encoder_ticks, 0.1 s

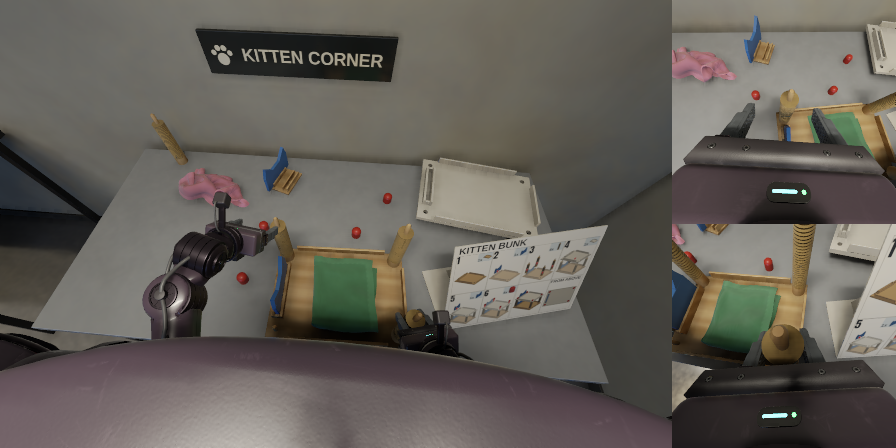R joints -34 51 -47 124 35 -28 23, 291 -156 200, 68 18 -71, 25 -97 0, 43. L joints -27 -9 16 129 -32 -55 8, 440 232 307, 70 -10 -71, -14 -99 0, 82. Torso joints 941. Base. Camera 120 6 877, 52 5 -85, 10 -100 0
1663,2627,1518,3460,2449,1724,2305,43,1742,1945,2228,3520,1683,1421,2134,82,941,0,0,2048

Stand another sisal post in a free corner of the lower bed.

1664,2624,1517,3455,2451,1727,2301,34,1742,1945,2228,3520,1683,1422,2134,82,941,0,0,2048
